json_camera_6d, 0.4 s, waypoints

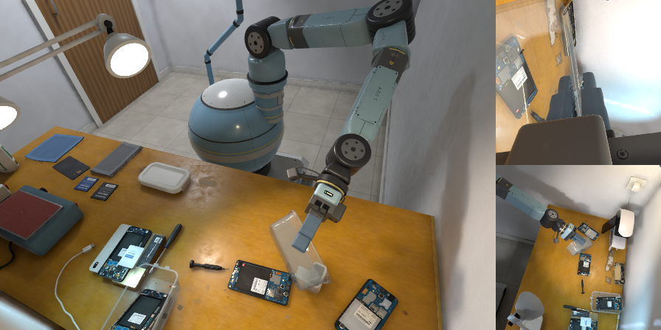R 106 161 542, -52 81 -27, -8 -36 -93, 11. Camera 634, -9 -72 -69
{"arm": {"position": [0.106, 0.161, 0.542], "rotation": [0.847, 0.464, -0.257, -0.082, -0.364, -0.928], "gripper": 0.011}}

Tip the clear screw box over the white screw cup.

{"arm": {"position": [0.125, 0.154, 0.546], "rotation": [0.805, 0.559, -0.199, 0.081, -0.435, -0.897], "gripper": 0.008}}
